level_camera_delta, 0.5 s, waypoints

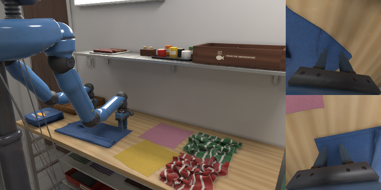R -146 686 1426, 0 100 1, -51 1 -86, 38. L -405 687 1671, 3 100 4, 51 -5 86, 38. Base. Camera 724, -1 30 95, 100 2 0

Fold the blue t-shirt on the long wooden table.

R528515521500500500497 L533516528495500503497 B500500500
